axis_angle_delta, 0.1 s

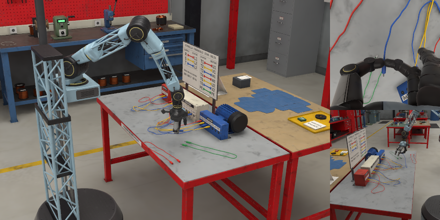R 600 -324 92, 12 15 -98, 66 72 19, 0, tips 0 -13 158, 30 95 176, 0 7 161, -30 95 176. Camera -655 -2411 1222, 45 81 -38, 87 -49 0

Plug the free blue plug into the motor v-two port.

position: 5.7 1.4 -0.1; rotation: 0.20 -0.08 0.98 18.4; thumb: 0.0 0.8 -0.4; index: 0.0 0.0 0.0; middle: 0.0 -1.4 -0.8; ring: 0.0 0.0 0.0
